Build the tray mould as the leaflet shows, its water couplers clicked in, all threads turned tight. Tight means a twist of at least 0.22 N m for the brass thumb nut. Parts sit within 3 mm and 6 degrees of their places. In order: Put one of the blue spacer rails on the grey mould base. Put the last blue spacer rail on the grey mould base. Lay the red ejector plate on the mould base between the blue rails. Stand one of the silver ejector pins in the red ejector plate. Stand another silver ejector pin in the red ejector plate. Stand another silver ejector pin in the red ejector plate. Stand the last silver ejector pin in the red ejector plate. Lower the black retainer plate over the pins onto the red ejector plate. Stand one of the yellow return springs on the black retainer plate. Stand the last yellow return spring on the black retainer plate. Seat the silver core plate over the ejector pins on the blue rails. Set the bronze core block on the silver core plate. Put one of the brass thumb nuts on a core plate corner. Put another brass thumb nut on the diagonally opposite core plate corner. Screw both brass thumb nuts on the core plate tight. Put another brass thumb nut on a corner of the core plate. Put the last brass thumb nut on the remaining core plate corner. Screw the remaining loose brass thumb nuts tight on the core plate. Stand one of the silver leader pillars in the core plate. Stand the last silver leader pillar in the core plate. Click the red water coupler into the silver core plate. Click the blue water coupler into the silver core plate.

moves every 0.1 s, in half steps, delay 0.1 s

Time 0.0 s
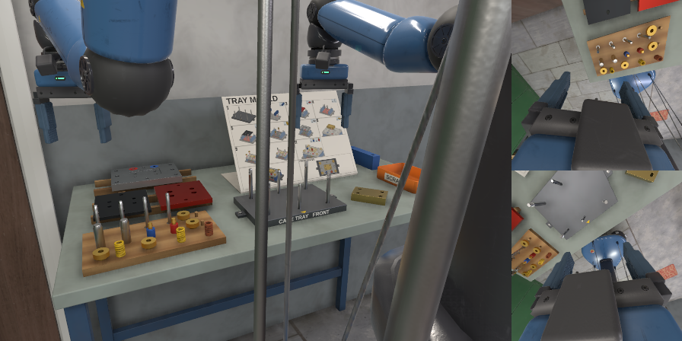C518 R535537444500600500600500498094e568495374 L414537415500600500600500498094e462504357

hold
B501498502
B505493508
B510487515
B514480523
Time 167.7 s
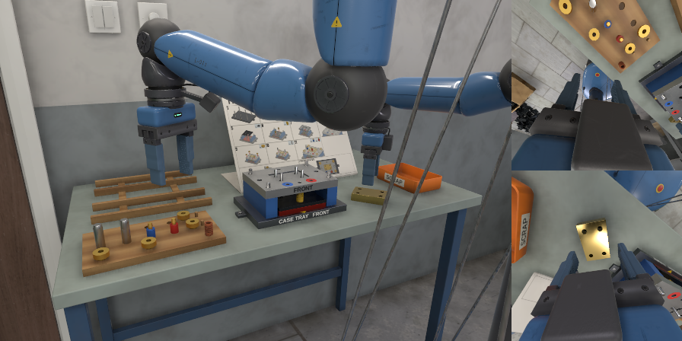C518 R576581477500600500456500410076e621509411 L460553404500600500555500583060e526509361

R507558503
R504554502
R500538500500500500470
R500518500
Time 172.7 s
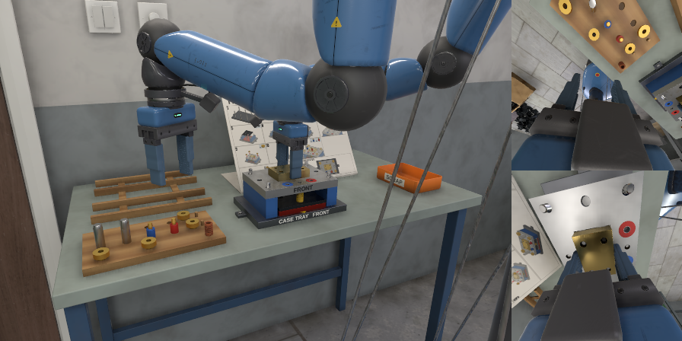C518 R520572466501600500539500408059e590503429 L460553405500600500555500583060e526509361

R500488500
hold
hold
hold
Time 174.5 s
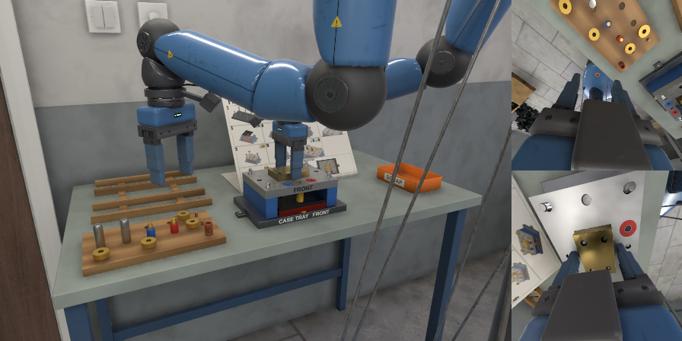C518 R519572466500600500539500408072e589503429 L460553404500600500555500583060e526509361

hold
R503478499 L502516528500494500482
R508458502500498500500 L505536558500486500500
R530454508500490500500 L507550577500480500500
R555460515500480500500 L508560584500478500500
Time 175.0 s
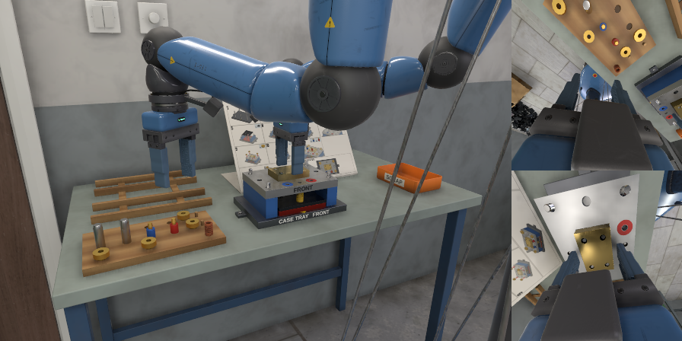C518 R521566466500600500540500408072e592504428 L461558413500600500549500587053e522509364

R581470521500472500500 L506566583502480501500
R595478524498468499500 L505568571502484501500
R601484525498466499500 L505560545502490501500
R600488527500466500500 L502548519502494501500
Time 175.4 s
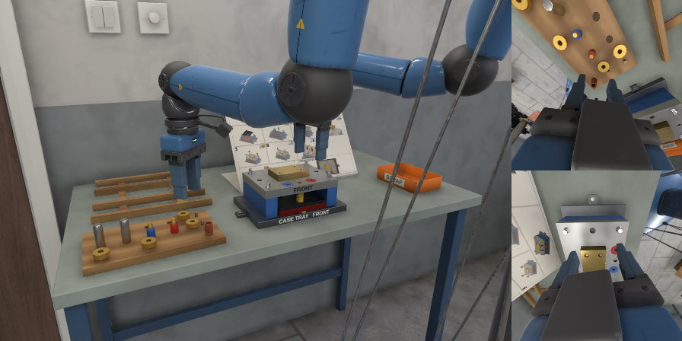C518 R536560470500600500556500417072e602507425 L462571428500600499538501593042e517509370

R601490525501466498500 L501526503
R601490525501466498500 L500506500
R600490527501466498500
R600492527501466498500
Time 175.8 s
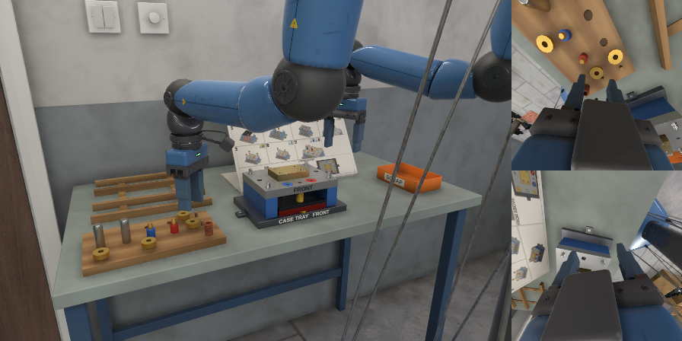C518 R561558476499600500578500437072e616509418 L462578430500600500535500594042e516509372

R602492527500464500500 L500500500
R602492527500464500500
R600490527501466498500
R601490525501466498500
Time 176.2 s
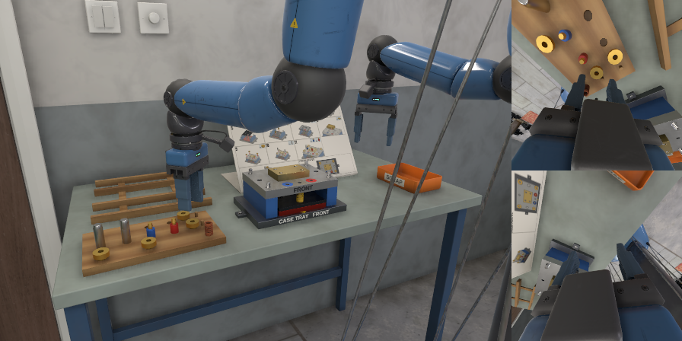C518 R580556481499600500590501457072e620509413 L462578430500600500535500594042e516509372

R603492526501466498500
R602492527501466498500
R596492527499466497500
R590492526499468497500
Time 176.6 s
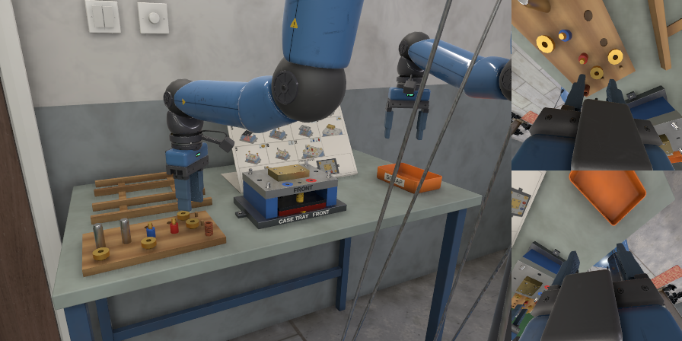C518 R602554487499600500598501481072e620509410 L462578430500600500535500594042e516509372

R573494520501476498500
R551496514501484498500
R528496507501492498500
hold
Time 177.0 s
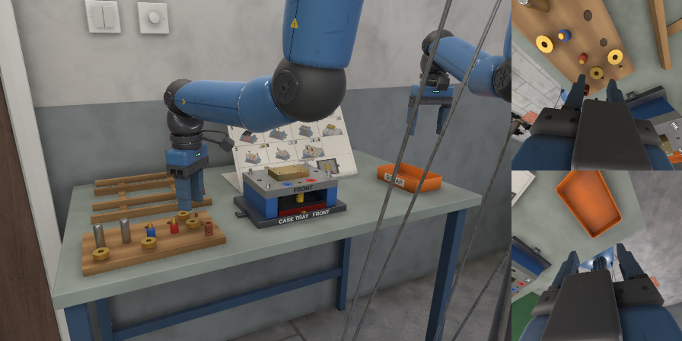C518 R617552491499600500600501500072e619509413 L462578430500600500535500594042e516509372

hold
hold
L500528500500512500500
L500554500501520498500
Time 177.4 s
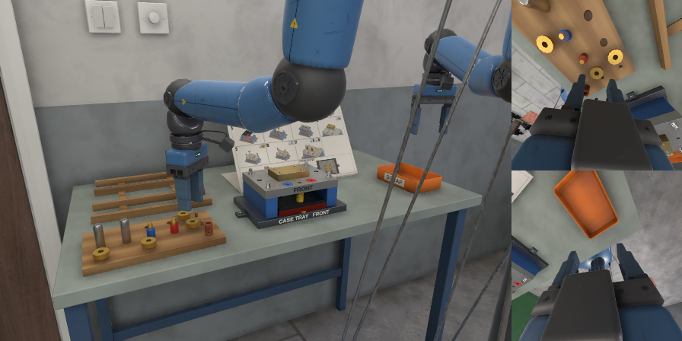C518 R619552491500600500600500501072e619509413 L462578430500600500535500594042e516509372

L500554500501514498500
L497542501500506500476
R500500500 L500526500
L501512498
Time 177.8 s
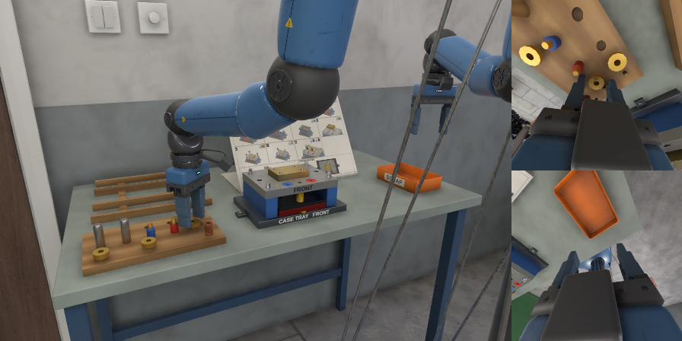C518 R619552491500600500600500501072e619509413 L462588431501600500545499589040e514508374

L500514496
hold
hold
hold
